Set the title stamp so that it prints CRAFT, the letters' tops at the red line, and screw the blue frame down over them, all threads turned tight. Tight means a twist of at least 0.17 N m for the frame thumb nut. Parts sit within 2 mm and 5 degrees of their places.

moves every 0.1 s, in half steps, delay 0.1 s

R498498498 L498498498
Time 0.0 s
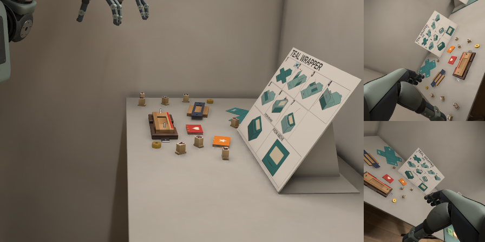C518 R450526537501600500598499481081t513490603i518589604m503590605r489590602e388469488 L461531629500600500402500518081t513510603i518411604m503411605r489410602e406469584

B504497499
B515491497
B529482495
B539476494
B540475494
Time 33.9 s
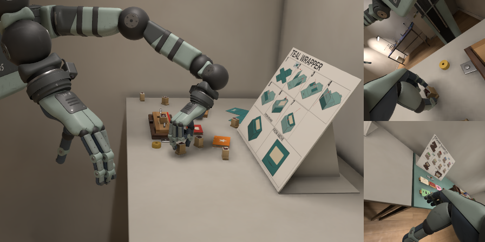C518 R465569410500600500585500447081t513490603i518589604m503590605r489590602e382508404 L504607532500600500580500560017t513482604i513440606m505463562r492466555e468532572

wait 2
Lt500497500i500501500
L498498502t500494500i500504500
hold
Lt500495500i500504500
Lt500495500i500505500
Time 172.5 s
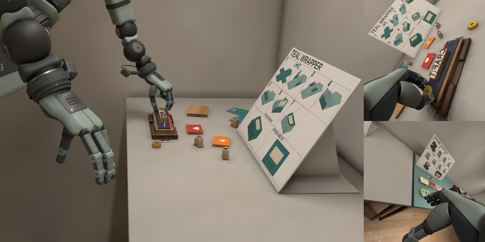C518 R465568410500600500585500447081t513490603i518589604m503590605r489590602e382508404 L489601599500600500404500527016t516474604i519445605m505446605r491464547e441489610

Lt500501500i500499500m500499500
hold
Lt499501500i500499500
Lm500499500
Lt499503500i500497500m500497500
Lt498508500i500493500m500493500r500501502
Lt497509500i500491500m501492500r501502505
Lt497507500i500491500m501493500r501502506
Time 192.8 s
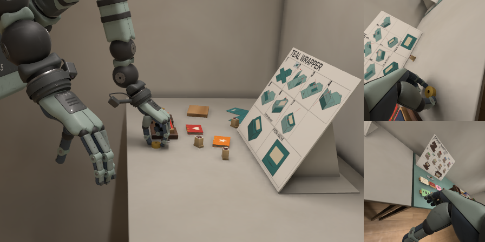C518 R465568410500600500585500447081t513490603i518589604m503590605r489590602e382508404 L488609542500600500404500529013t513479604i513443606m505464563r492466556e450492554

Lt499500500i500502499
Lt500494499i501507498m500500499r500500499
Lt501488497i502512496m500500497r500500497
Lt501484495i502515495
Lt501485496m500500497
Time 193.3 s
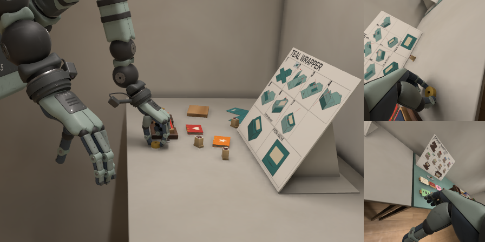C518 R465568410500600500585500447081t513490603i518589604m503590605r489590602e382508404 L488609542500600500404500529011t513478604i513446605m505463561r492466554e450492554

L498494502t501485496m500500497r500500498
L498484502r500500498
L498468500m500500497r500500498
L498450500r500500498
L498434502500502500500
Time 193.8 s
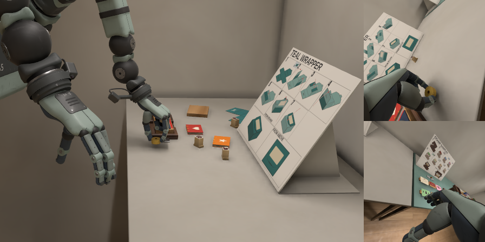C518 R465568410500600500585500447081t513490603i518589604m503590605r489590602e382508404 L488604542500600500404500529010t513477604i513446605m505463557r492466551e448489555

L499424506m500500498r500500498
L502428518498504500500
L508442535498508500500
L514462559498514502500m500499498r500499499
L519482583500520502500
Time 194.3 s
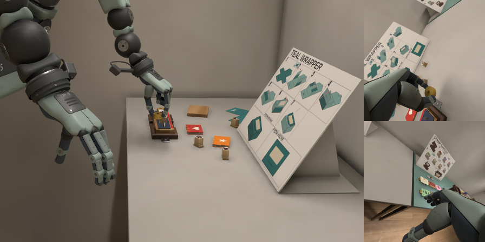C518 R464568410500600500585500447081t513490603i518589604m503590605r489590602e382508404 L489588547500600500406500533010t513477604i513446605m505463555r492466549e437477564

L521500588500522500500
L518516577500520500500r500499499
L511528553500514500500
L505536530500508500500
L501534512
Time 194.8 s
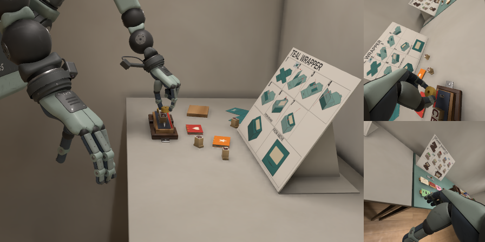C518 R465568410500600500585500447081t513490603i518589604m503590605r489590602e382508404 L494590565499600500412500548010t513477604i513446605m505462553r492464547e441479585

L500524504
L498512502
L498506502
hold
hold
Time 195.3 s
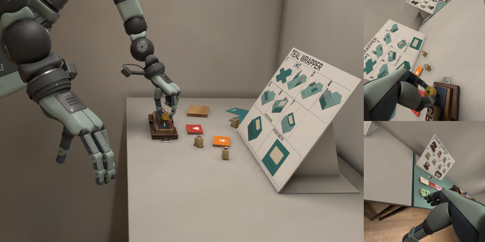C518 R465568410500600500585500447081t513490603i518589604m503590605r489590602e382508404 L494595566499600500413500548010t513477604i513446605m505462553r492464547e446484588

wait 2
L496500498
L494502497
L492504497
L492506497
L494506497
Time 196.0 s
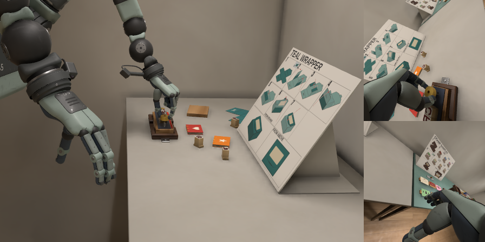C518 R465568410500600500585500447081t513490603i518589604m503590605r489590602e382508404 L493596565499600500412500548010t513477604i513446605m505462553r492464547e446484587

L496504496
L498502498
L500502500
L502504502500500498500
hold
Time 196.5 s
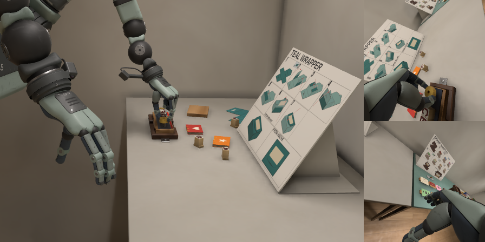C518 R465568410500600500585500447081t513490603i518589604m503590605r489590602e382508404 L493597564499600500412500548010t513477604i513446605m505462553r492464547e447485586

L500502502
L500502502
L500504500
L498504500
hold
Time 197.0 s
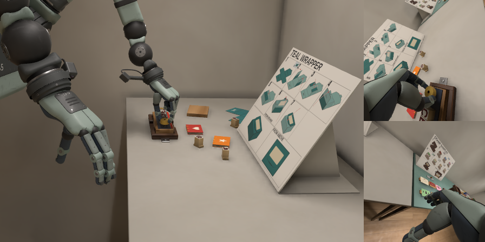C518 R465568410500600500585500447081t513490603i518589604m503590605r489590602e382508404 L493599564500600500412500548010t513477604i513446605m505462553r492464547e448486587

hold
hold
L498500502
L498504502
L498506502
L498506500
